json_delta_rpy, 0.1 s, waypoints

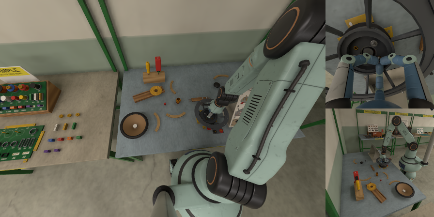R 346 -174 60, 8 -8 -99, 70 -70 11, 4, tips 0 -11 131, 8 5 131, -8 4 131. Base. Camera 34 203 751, 48 -5 -87, -10 -99 0

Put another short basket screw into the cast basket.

{"arm": {"position": {"x": 0.1, "y": -0.1, "z": 0.2}, "rotation": {"roll": 0.3, "pitch": 0.0, "yaw": -0.7}, "grip": 0.00, "thumb": {"thumb_x": 0.0, "thumb_y": 1.8, "thumb_z": -1.1}, "index": {"index_x": -2.5, "index_y": -1.6, "index_z": -1.6}, "middle": {"middle_x": 1.7, "middle_y": -0.6, "middle_z": -1.4}}, "base": {"forward": 0.2, "left": -0.2, "turn_left": 0.0}}
